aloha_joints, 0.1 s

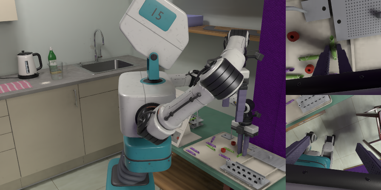R joints 145 36 -105 104 -44 98 -115, 343 -147 406, 0 0 -100, 0 -100 0, 128. L joints 85 29 -105 74 -90 72 77, 545 186 22, 1 0 -100, 52 -85 0, 19. Torso joints 375. Base. Camera -27 -1095 821, 5 94 -34, 100 -6 -2
[1.487, 0.509, -1.830, 1.295, -1.567, 1.260, 1.347, 0.14, 2.522, 0.635, -1.841, 1.822, -0.768, 1.709, -2.004, 1.00, 0.375, 0.000, 0.000, 0.000]

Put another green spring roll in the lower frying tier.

[1.483, 0.510, -1.831, 1.296, -1.570, 1.256, 1.348, 0.14, 2.522, 0.635, -1.841, 1.822, -0.768, 1.709, -2.004, 1.00, 0.375, 0.000, 0.000, 0.000]
